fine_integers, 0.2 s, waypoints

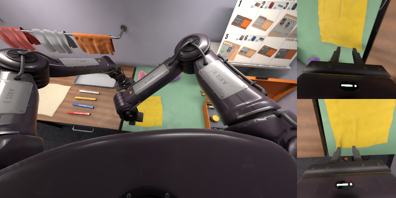R 311 61 83, 13 -2 -99, -18 -98 -1, 36. L 520 65 81, -18 -44 -88, 11 88 -46, 38. Base. Head -6 62. Camera 121 -4 709, 47 -5 -88, -10 -99 0
31145,6063,8314,31172,-2900,2079,3591,52049,6486,8061,-2224,-28984,6939,3809,0,0,0,-1006,10790

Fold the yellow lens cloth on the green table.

31051,3010,9785,31111,-2504,2569,4004,50459,2164,9701,-2043,-29396,3456,3809,1,-1,7,-1006,10787
